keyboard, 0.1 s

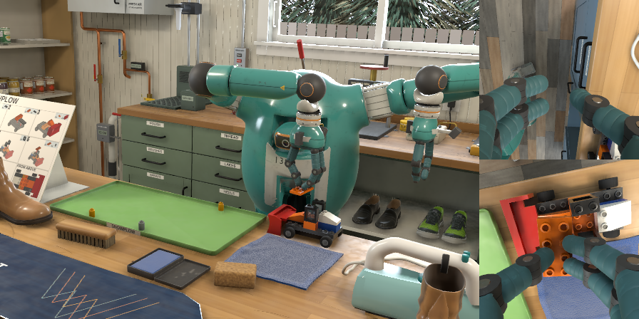R 174 397 1266, -1 100 2, 79 1 -61, 7, tips 0 -13 146, 12 11 147, -12 11 147. L 459 369 1268, 0 100 0, -50 0 -87, 18, tips 0 18 146, 12 -18 147, -12 -16 147. Base. Camera 541, 1 26 96, 100 -4 0

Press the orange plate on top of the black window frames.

R> d11 f1 s5 q2 x7
